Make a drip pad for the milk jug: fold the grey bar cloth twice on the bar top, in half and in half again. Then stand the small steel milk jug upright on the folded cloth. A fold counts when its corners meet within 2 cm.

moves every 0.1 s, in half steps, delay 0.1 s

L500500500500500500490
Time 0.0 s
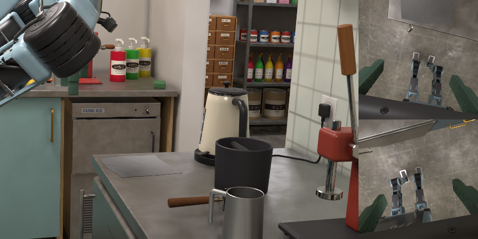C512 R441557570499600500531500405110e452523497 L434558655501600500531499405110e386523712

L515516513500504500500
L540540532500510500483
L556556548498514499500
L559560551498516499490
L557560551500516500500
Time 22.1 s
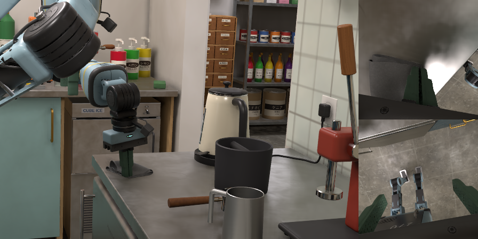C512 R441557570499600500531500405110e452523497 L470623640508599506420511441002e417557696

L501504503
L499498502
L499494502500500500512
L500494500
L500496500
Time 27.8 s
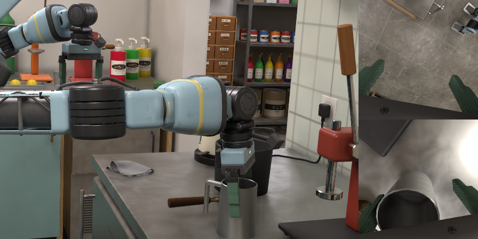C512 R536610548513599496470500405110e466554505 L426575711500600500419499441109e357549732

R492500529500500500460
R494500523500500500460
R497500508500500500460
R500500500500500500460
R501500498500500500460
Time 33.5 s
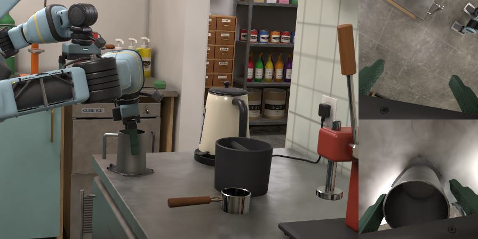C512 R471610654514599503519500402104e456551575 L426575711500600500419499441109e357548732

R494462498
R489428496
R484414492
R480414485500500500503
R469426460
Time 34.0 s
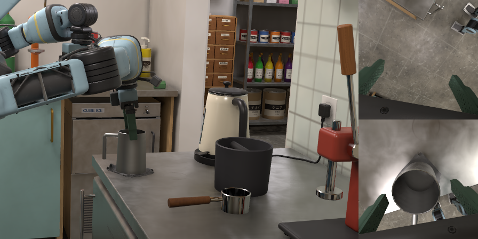C512 R469597653514599503519500402104e455544574 L426575711500600500419499441109e357548732

R459440433500500500503
R453450421
R452454416
R450454416e510460425
R452458423
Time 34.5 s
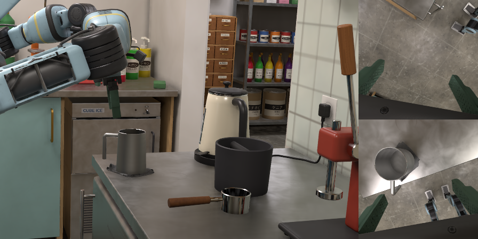C512 R457579634514599503519501402108e460530553 L426575711500600499419499441109e357549732

R469474449
hold
hold
R501502503
hold
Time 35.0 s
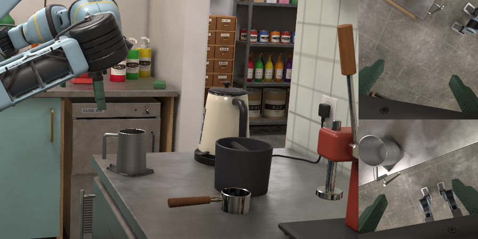C512 R451575625514599503519500402108e460528548 L426575711500600499419499441109e357549732

hold
hold
hold
hold
hold
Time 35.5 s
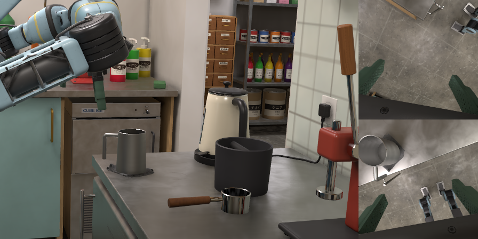C512 R451575625514599503519500402108e460528548 L426575711500600500419499441109e357549732

hold
hold
hold
hold
hold
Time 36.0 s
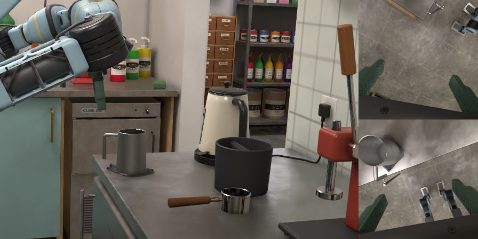C512 R451575625514599503519500402108e460528548 L426575711500600500419499441109e357549732

done
